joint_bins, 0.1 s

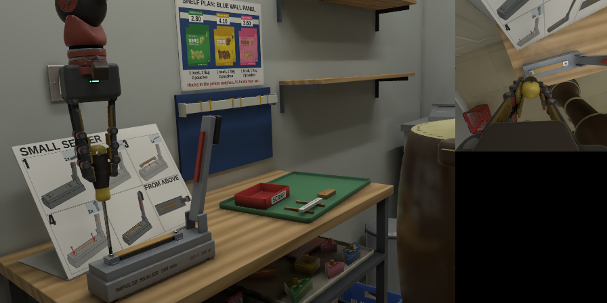R joints -52 35 21 75 0 49 44, 453 534 238, -1 -1 -100, 12 -99 1, 30. Torso joints 354. Camera -318 636 380, 90 -41 -17, -42 -90 -5

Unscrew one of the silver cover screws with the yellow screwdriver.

128 128 128 128 129 128 85 42 128
